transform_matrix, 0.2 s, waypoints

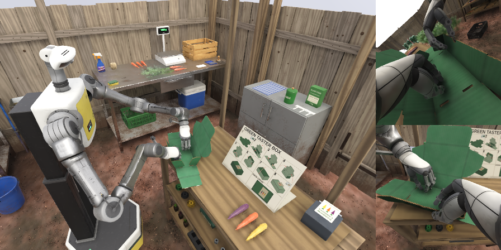R 548 -65 926, -1 51 -86, 100 2 0, 17, tips 16 34 134, 25 67 135, 6 68 135, -12 68 131. L 643 32 892, 0 -11 -99, 3 99 -11, 12, tips 16 -36 134, 24 -65 135, 7 -65 135, -12 -66 131. Base. Camera 443 -1024 1822, 17 80 -57, 98 -21 0
right matrix: -0.022 1.000 -0.011 0.548 0.861 0.025 0.508 -0.065 0.508 0.001 -0.861 0.926; gripper: 0.017; thumb: 0.016 0.034 0.134; index: 0.025 0.067 0.135; middle: 0.006 0.068 0.135; ring: -0.012 0.068 0.131
left matrix: -1.000 0.026 0.002 0.643 0.026 0.993 -0.112 0.032 -0.005 -0.111 -0.994 0.892; gripper: 0.012; thumb: 0.016 -0.036 0.134; index: 0.024 -0.065 0.135; middle: 0.007 -0.065 0.135; ring: -0.012 -0.066 0.131
base: 0.000 0.000 0.000

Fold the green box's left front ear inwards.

right matrix: -0.021 1.000 -0.012 0.553 0.861 0.024 0.508 -0.066 0.508 0.001 -0.861 0.926; gripper: 0.009; thumb: 0.017 0.039 0.134; index: 0.025 0.063 0.135; middle: 0.006 0.063 0.135; ring: -0.012 0.063 0.131
left matrix: -1.000 0.026 -0.004 0.641 0.026 0.992 -0.120 0.033 0.001 -0.120 -0.993 0.880; gripper: 0.026; thumb: 0.014 -0.023 0.136
